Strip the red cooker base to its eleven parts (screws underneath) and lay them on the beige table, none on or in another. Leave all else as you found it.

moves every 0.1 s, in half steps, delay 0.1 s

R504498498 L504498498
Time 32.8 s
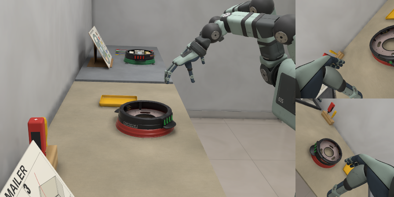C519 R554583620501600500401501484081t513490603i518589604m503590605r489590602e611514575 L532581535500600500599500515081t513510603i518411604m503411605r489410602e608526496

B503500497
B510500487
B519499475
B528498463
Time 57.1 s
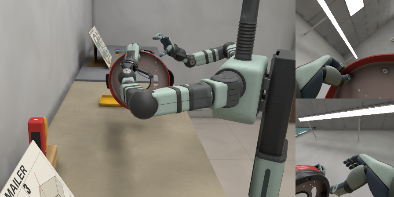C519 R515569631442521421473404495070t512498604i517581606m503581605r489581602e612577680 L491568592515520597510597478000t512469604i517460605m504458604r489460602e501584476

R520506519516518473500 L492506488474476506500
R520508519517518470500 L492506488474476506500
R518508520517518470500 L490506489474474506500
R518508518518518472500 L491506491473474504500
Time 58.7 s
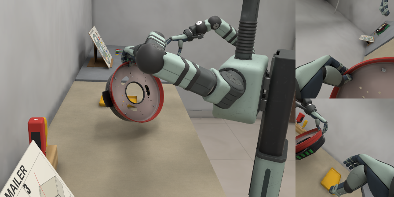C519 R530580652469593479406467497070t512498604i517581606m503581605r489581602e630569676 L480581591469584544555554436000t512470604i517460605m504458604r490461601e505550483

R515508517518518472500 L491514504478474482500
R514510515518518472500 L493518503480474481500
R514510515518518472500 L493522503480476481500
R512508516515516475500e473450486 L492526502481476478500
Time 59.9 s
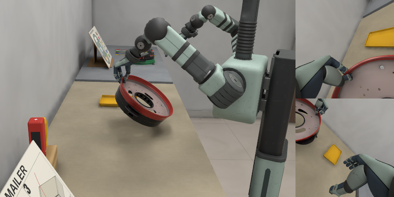C519 R536584660500600500401500515070t512498604i517581606m503581605r489581602e619550673 L474601592500600501593500464000t513470604i517460605m507457604r490462601e510535520

hold
hold
Li498519489m501508495
R501500497 L503494496
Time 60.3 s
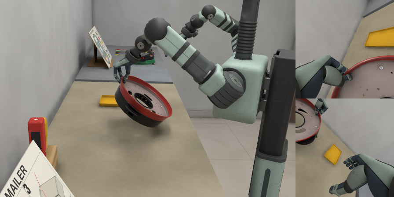C519 R536584659500600500401500515070t512498604i517581606m503581605r489581602e619550673 L474601592500600501593501463000t513470604i517459605m502458604r490462601e510535520

R500500496
hold
hold
hold
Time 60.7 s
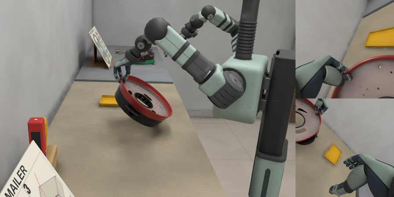C519 R536584659500600500401500515070t512498604i517581606m503581605r489581602e619550673 L474600592500600501593501463000t513470604i518459605m501458604r490462601e510535520

R501498497
hold
L493508499496498491500
L478530504491492480500
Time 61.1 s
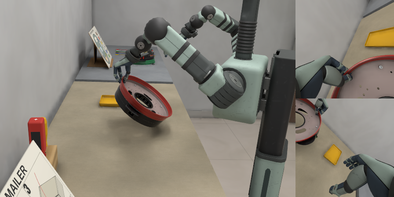C519 R535584659500600500401500515070t512498604i517581606m503581605r489581602e619550673 L474601592500600501593500463000t513470604i518459605m502458604r490462601e510535520

L469540508492490477500
L467536509493494481500
L468532506496498486500t503467483i498521489m503509495
L469534506497500488500
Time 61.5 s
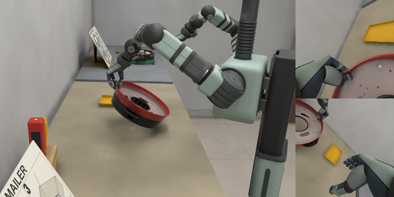C519 R535584660500600500401500515070t512498604i517581606m503581605r489581602e619550673 L467610594513599496594486469000t513470604i518458605m502458604r490462601e508541527

L472538507498502490500
L472540507498500492500i498522488r500500501
L475542508
L476542505497500495500
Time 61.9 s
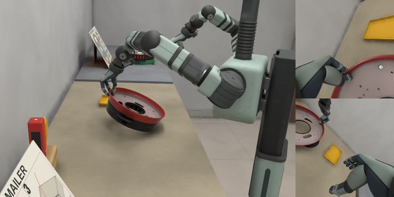C519 R535584659500600500401500515070t512498604i517581606m503581605r489581602e619550673 L460619596518598494593481469000t513469604i517459605m502458604r489461602e506548533

L479540503m503509494r501502499
L486540502
L487538502
L489538501
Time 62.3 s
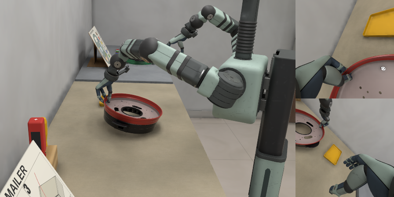C519 R535584659500600500401500515070t512498604i517581606m503581605r489581602e619550673 L456629598519598493593479469000t512469604i517460605m502459603r490461602e505555538

L489534501
L492528502
L496518500
hold
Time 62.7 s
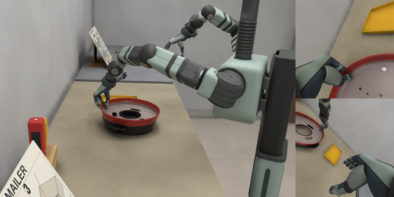C519 R535584659500600500401500515070t512498604i517581606m503581605r489581602e619550673 L453637599520598493593479469000t512469604i517460605m502459603r490460603e504561542

hold
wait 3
L500498496
hold
hold
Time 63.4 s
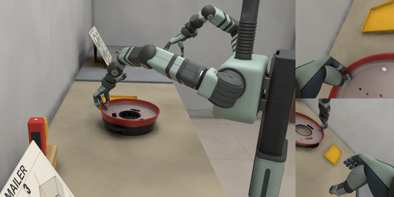C519 R535584659500600500401500515070t512498604i517581606m503581605r489581602e619550673 L453637599520598493593479469000t512469604i517460605m502459603r490460603e504561542

L501496497
Lt503471485i498518490
Lt501486495i499508496m501504498r500501499
Lt500501500i500499500m500499500r500499500
hold
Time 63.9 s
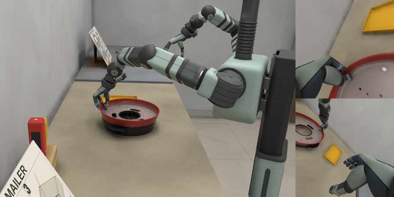C519 R535584659500600500401500515070t512498604i517581606m503581605r489581602e619550673 L453637599520598493593479469000t512469604i517460605m502459603r490460603e504561542

Lr500499500
Lt500500499i500501500m500500499r500499500
Lt500501499i500499500m500499499r500498500
Lt500505500i500494500m499494500r500494500
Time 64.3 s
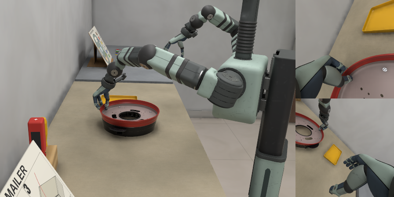C519 R535584659500600500401500515070t512498604i517581606m503581605r489581602e619550673 L453637599519598493593479469002t512471605i518457606m501457604r490458603e504561542

Lt501509500i500484500m499489501r500488499
Lt501510500i500481498m501485501r500485499
Lt501510500i500485499m502487501r500486500
Lt500510500i500490499m502489500r500487500
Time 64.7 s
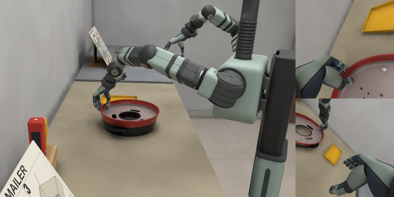C519 R536584659500600500401500515070t512498604i517581606m503581605r489581602e619550673 L453636599519598493593479469020t512478604i518445606m501447604r489448602e504561542

Lt500511501i500491501m501490501r500488500
Lt500511500i500490500m501489500r500488500
Lt500512500i500489500m501488500r500488500
Lt500512500i500489500m501488500r500488500
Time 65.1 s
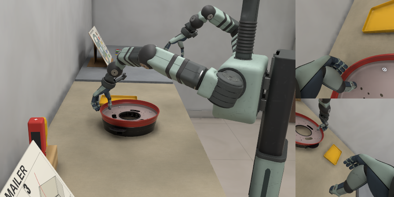C519 R535584659500600500401500515070t512498604i517581606m503581605r489581602e619550673 L453636599519598493593479469046t513491605i518432605m503433605r489433602e504561542

Lt500510500i500490500m500490500r500490500
Lt500505500
Lt500501500m500497500
hold
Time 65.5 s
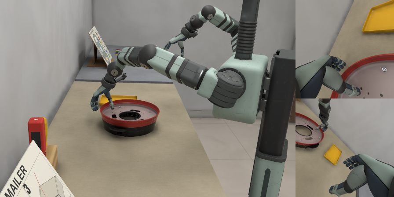C519 R535584659500600500401500515070t512498604i517581606m503581605r489581602e619550673 L453637599519598493593479469071t512503605i518419605m503420605r489419603e504561542

hold
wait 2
L503484496503506507500
L505466496509514518500
L504454494512520525500e485468441
